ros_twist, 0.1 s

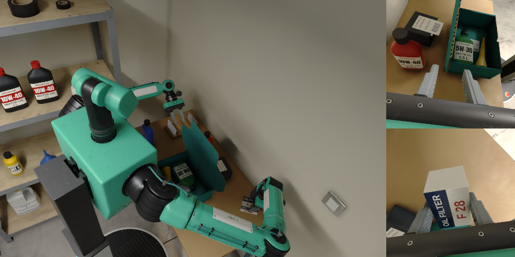R 568 -368 147, -10 23 -97, -84 -54 -5, 55. L 603 221 252, -18 -75 -64, -97 23 1, 40. Base. Camera -200 -615 1406, 51 46 -72, 73 -68 8

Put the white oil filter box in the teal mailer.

right_twist: {linear: {x: -0.180, y: 0.113, z: 0.077}, angular: {x: 0.02, y: -0.08, z: -0.54}}
right_gripper: {position: 0.046}
left_twist: {linear: {x: 0.000, y: 0.000, z: 0.000}, angular: {x: 0.00, y: 0.00, z: 0.00}}
left_gripper: {position: 0.040}
cmd_vel: {linear: {x: 0.000, y: 0.000}, angular: {z: 0.00}}
